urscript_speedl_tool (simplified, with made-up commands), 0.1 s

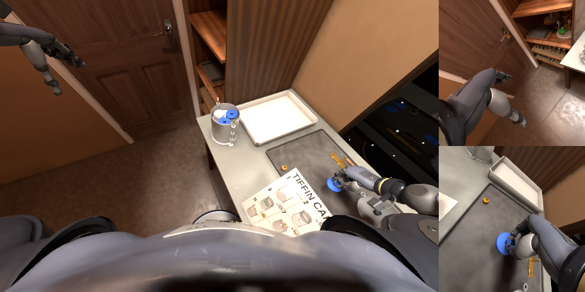R 473 580 169, 0 100 0, -28 0 96, 2, tips 15 33 124, 16 57 125, 7 44 65, -10 41 57, -21 40 52. L -403 242 360, 0 100 0, 1 0 -100, 96, tips 15 12 123, 21 -106 124, 4 -106 125, -13 -107 122, -28 -104 102. Base. Camera 1484, 0 86 51, 100 0 0

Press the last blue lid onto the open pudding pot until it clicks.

right: speedl(in_tool([0.035, 0.073, -0.079, 0.01, -0.01, 0.05]), a=5)
right: rq_move(255)
right: set_thumb([0.000, 0.000, 0.000])
right: set_index([0.000, 0.000, 0.000])
right: set_middle([0.000, 0.000, 0.000])
right: set_ring([0.000, 0.000, 0.000])
right: set_little([0.000, 0.000, 0.000])
left: speedl(in_tool([0.000, 0.000, 0.000, 0.00, 0.00, 0.00]), a=5)
left: rq_move(0)
left: set_thumb([0.000, 0.000, 0.000])
left: set_index([0.000, 0.000, 0.000])
left: set_middle([0.000, 0.000, 0.000])
left: set_ring([0.000, 0.000, 0.000])
left: set_little([0.000, 0.000, 0.000])
set_base([0.000, 0.000, 0.00])
